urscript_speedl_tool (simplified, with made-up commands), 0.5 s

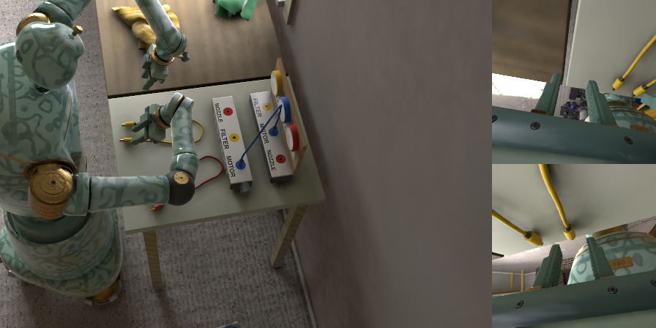R -205 1602 936, -67 74 -4, 6 1 -100, 35. L -184 1562 1117, -41 91 -5, 15 1 -99, 35. Base. Camera 1652, 8 88 47, 100 -9 0

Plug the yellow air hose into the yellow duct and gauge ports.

right: speedl(in_tool([0.023, -0.007, 0.073, 0.01, 0.00, 0.01]), a=5)
right: rq_move(173)
left: speedl(in_tool([0.000, 0.000, 0.000, 0.00, 0.00, 0.00]), a=5)
left: rq_move(173)
set_base([0.000, 0.000, 0.000])
